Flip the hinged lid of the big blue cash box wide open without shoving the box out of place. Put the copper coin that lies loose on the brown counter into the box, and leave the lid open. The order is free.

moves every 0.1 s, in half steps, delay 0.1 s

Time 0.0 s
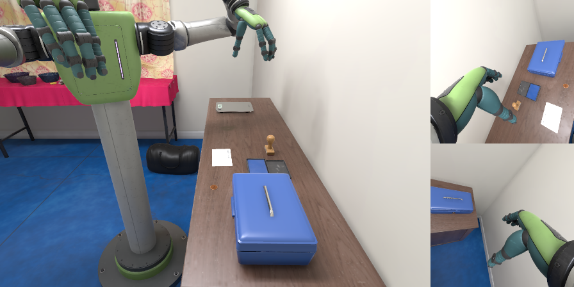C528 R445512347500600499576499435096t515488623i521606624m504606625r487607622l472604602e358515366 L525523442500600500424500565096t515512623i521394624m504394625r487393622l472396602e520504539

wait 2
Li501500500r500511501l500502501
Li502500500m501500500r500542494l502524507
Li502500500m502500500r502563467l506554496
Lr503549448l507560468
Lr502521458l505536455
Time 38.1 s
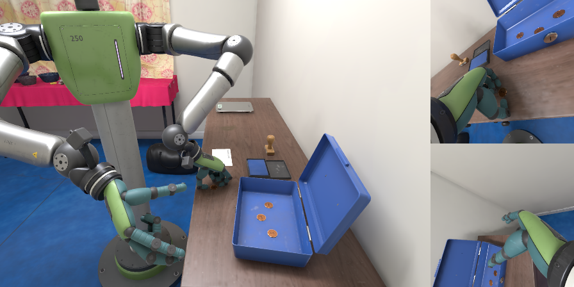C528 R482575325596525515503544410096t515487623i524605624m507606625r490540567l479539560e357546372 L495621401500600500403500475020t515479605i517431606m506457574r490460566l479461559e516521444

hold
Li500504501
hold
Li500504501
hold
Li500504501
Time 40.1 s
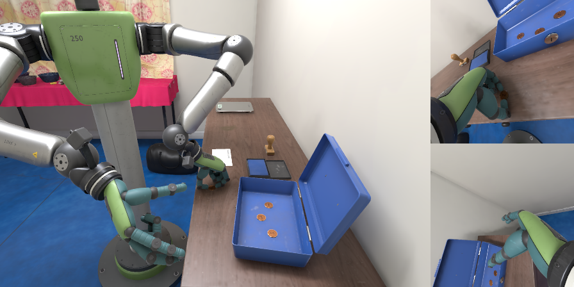C528 R482575325596525515503544410096t515487623i524605624m507606625r490540567l479539560e357546372 L495620402500600500403500475014t515480606i519445607m506457574r490460566l479461559e516521444

Lt501498500i500501500
Lt501496500i500502499m500500497r500499498l500500498
Lr500500497
L499510503m500500497r500500497l501500497
L499502503m500500497r500500497
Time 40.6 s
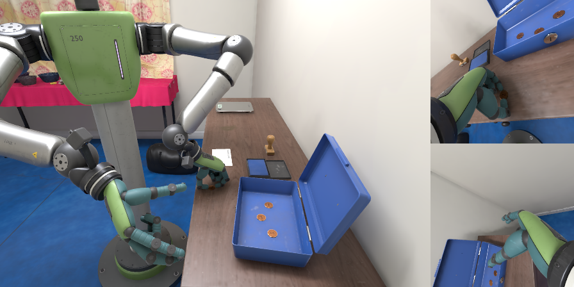C528 R482575325596525515503544410096t515487623i524605624m507606625r490540567l479539560e357546372 L495620401500600500403500475013t515478606i519443607m506457571r490460563l479461557e516521444

L501494502m500500497r500500497l501500498
L501486502i501504498m500500497r500500497l500500498
L500476500m500500497l500500498
L500468500m500500497r500499498l500499498
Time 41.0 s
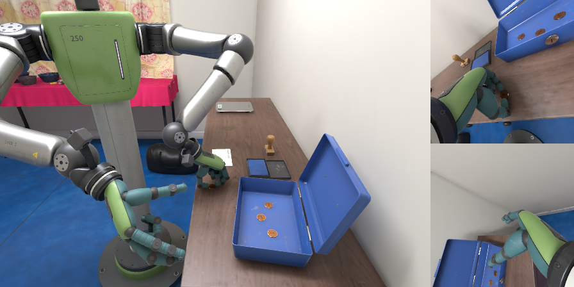C528 R482575325596525515503544410096t515487623i524605624m507606625r490540567l479539560e357546372 L495618402500600500403500475013t516478607i519443608m506457568r490460560l479461555e516520444

L500458500m500499498
L500448500m500499498l500499499
L499442498r499499499l500499499
L500448500
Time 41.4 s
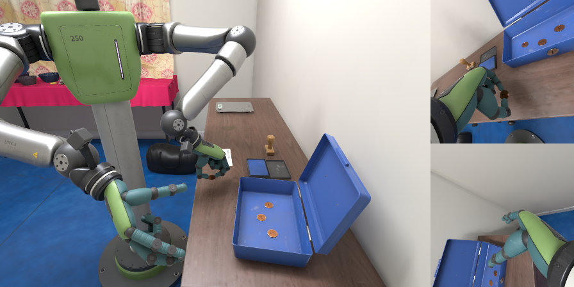C528 R482575325596525515503544410096t515487623i524605624m507606625r490540567l479539560e357546372 L495608402500600500403500475013t516478607i519443608m506456565r490459558l479460553e518515447

L500468500
hold
hold
hold
L514486492500502500500
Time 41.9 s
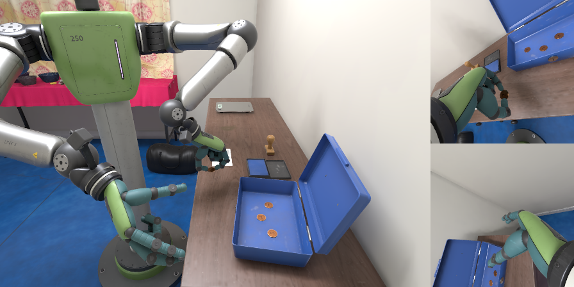C528 R482575325596525515503544410096t515487623i524605624m507606625r490540567l479539560e357546372 L495602402500600500403500475013t516478607i519443608m506456564r490458558l478459552e519511448

L530472480500506500500
L548468464500510500500
L561474454500512500500
L569480449500512500500
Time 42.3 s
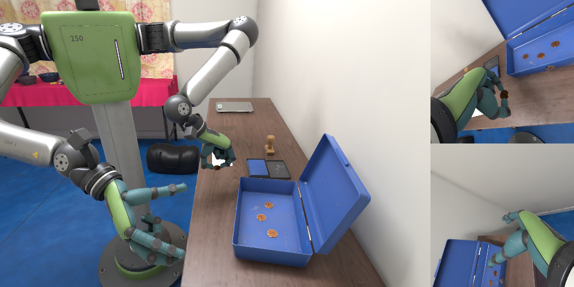C528 R482575325596525515503544410096t515487623i524605624m507606625r490540567l479539560e357546372 L501598397500600501402500480013t516478607i519443608m506456564r490458558l478459552e520508451

L572488449500514500500
L571494448500514500500
L569502449499514498500e496498493
L569514449499514498500
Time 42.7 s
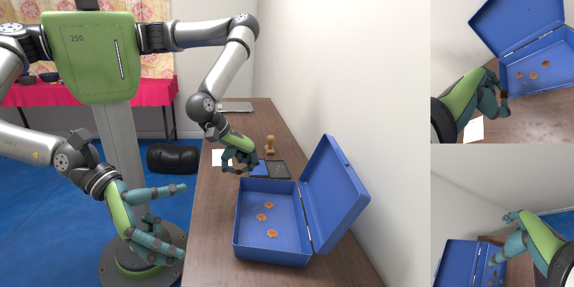C528 R482575325596525515503544410096t515487623i524605624m507606625r490540567l479539560e357546372 L516595386499600501401499490013t516478607i519443608m506456564r490458558l478459552e521506452

L564526452500514500500
L555546460500512500500
L544560469499510498500
L525566480
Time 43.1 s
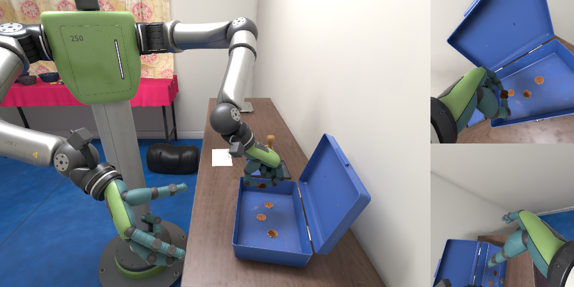C528 R482575325596525515503544410096t515487623i524605624m507606625r490540567l479539560e357546372 L530601375499600501400499500013t516478607i519443608m506456564r490458558l478459552e519510448

L513564490497502499500
L502554496e496546498
L500544500e497542499
L499534503500500500500
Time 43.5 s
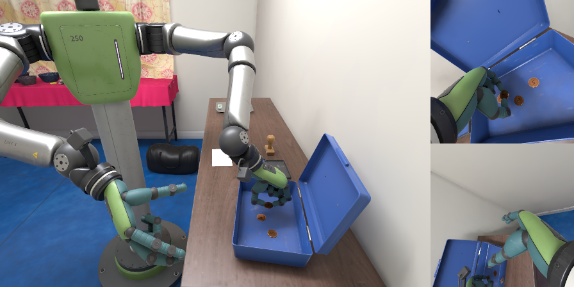C528 R482575325596525515503544410096t515487623i524605624m507606625r490540567l479539560e357546372 L534614372500600500400500502013t516478607i519443608m506456564r490458558l478459552e517520445

L500524500
L500518500
L500512500
hold
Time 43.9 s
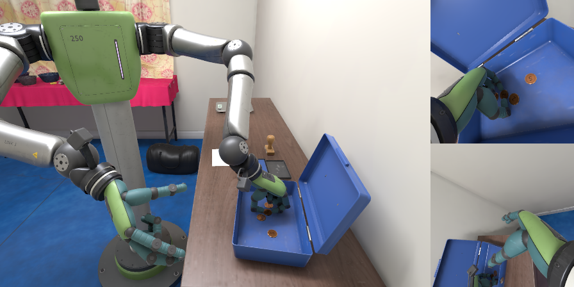C528 R482575325596525515503544410096t515487623i524605624m507606625r490540567l479539560e357546372 L534619372500600500400500502013t516478607i519443608m506456564r490458558l478459552e516524444

hold
Lt499499499i500502499
Lt500500501i500501500
Lt500501500i500499500
Lt500502500i500498500
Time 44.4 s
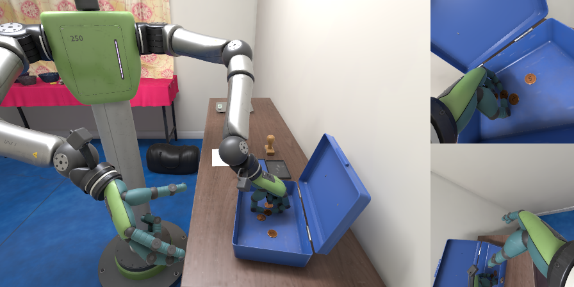C528 R482575325596525515503544410096t515487623i524605624m507606625r490540567l479539560e357546372 L534620372500600500400500502013t516478606i519443607m506456564r490458558l478459552e516524444

Lt500503500i500497500
L498508501t499504501i499496501
Lt499506501i499494501
Lt499507501i499494501
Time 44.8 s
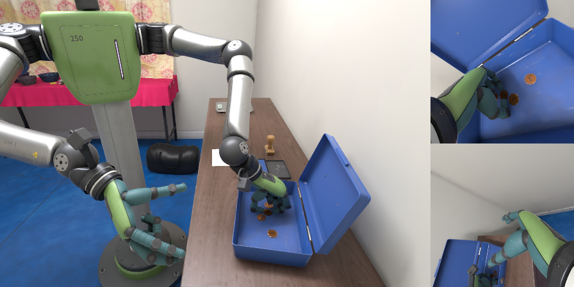C528 R482575325596525515503544410096t515487623i524605624m507606625r490540567l479539560e357546372 L534620372500600500400500502015t515479606i519441607m506456564r490458558l478459552e516524444

Lt500507501
Lt500507501
L497504502
L495492503t501507501i501501500
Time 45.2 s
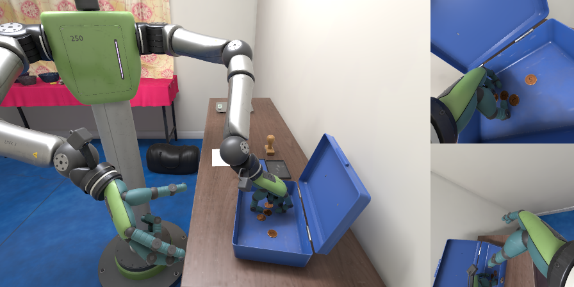C528 R482575325596525515503544410096t515487623i524605624m507606625r490540567l479539560e357546372 L535619372500600500400500502021t514481606i518435608m506456564r490458558l478459552e516524444

L497474502i501502500
L500450500t501500500i500499500m500500502r500500502l500501501
L498428501t501496499i499492500m500501505l501502503
L497410502t500495499i498492500m500501507r501503504l501502503
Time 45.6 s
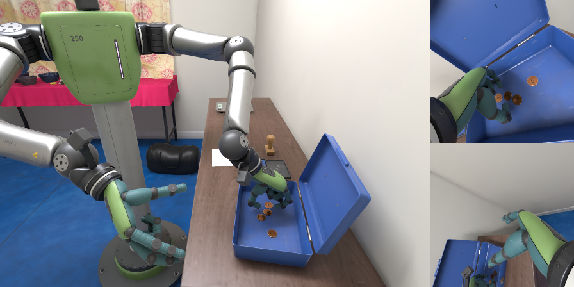C528 R482575325596525515503544410096t515487623i524605624m507606625r490540567l479539560e357546372 L534614372500600500400500502026t515487608i518436608m506456565r490458558l478459553e517521446

L494400509t500499500i498492500m500500506r501502504l500501505
L487398517t500499500m500500504l500500504
L478404530t500504503i499493501m500500503r500500502
L468414543t500503502i499494502r500500502l500500502
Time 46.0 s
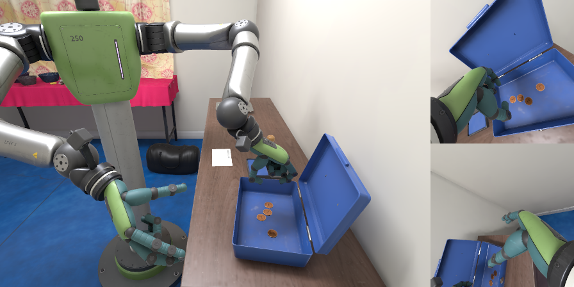C528 R482575325596525515503544410096t515487623i524605624m507606625r490540567l479539560e357546372 L533593374500600500400500503027t516484607i516426608m506456572r491461563l478461558e521509452

L460428557t499503502i499495502
L453444568t499505507i499494508e519464554
L450458568i500494509r499499501
L453472561t500505509i500494510
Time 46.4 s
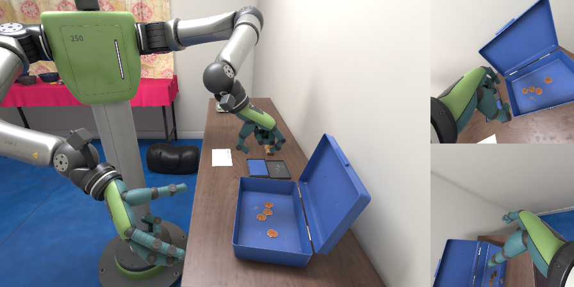C528 R482575325596525515503544410096t515487623i524605624m507606625r490540567l479539560e357546372 L524576386500600500400500503035t515488612i515418612m506457574r491461565l478461560e526500464

L463484551t500502503i500497504
L472492538t501503506i500497505
L484496524
L495498510
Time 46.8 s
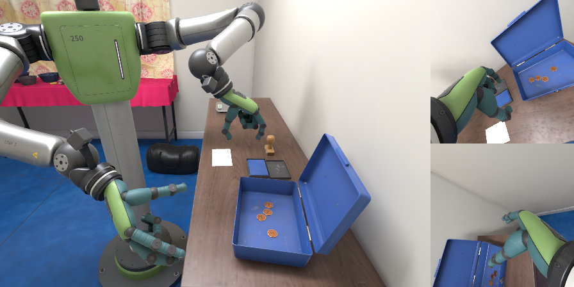C528 R482575325596525515503544410096t515487623i524605624m507606625r490540567l479539560e357546372 L516571398500600500400500503044t515493620i515412622m506457574r490460566l478461560e528498471

Lt500501501
hold
hold
hold
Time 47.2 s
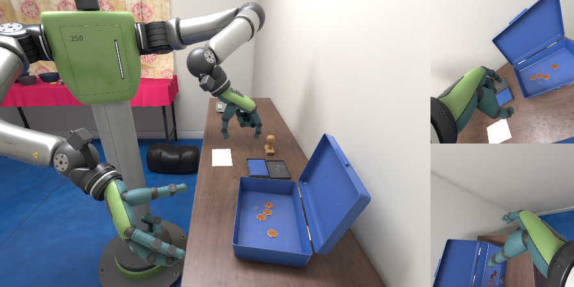C528 R482575325596525515503544410096t515487623i524605624m507606625r490540567l479539560e357546372 L515571399500600500400500503046t515495623i515410624m506457574r490460566l478461560e528498472

hold
hold
hold
hold
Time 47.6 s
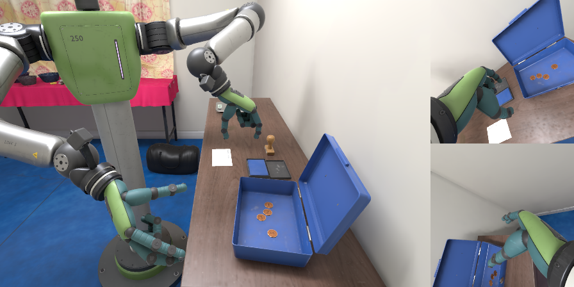C528 R482575325596525515503544410096t515487623i524605624m507606625r490540567l479539560e357546372 L515571399500600501400500503047t515495623i515410624m506457574r490460566l478461560e528498472

hold
hold
hold
hold
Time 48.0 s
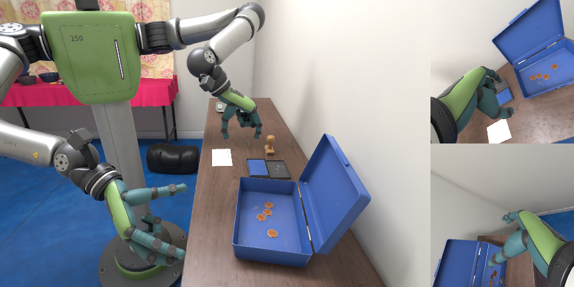C528 R482575325596525515503544410096t515487623i524605624m507606625r490540567l479539560e357546372 L515571399500600501400500503047t515495623i515410624m506457574r490460566l478461560e528498472

done
